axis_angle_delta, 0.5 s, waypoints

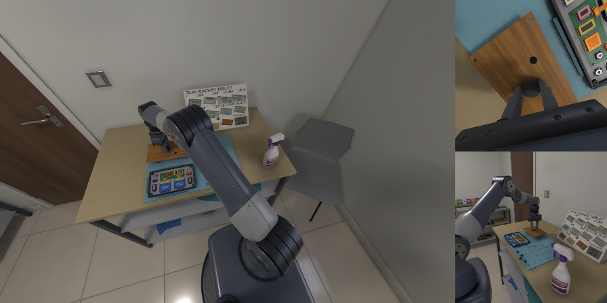R 606 309 59, 0 0 -100, -96 29 0, 32. Base. Camera 16 136 675, 61 -16 -77, -25 -97 0

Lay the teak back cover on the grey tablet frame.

position: -3.5 -0.2 1.5; rotation: 0.00 0.00 1.00 37.5; gripper: 2.3
base: 0.0 0.0 0.0
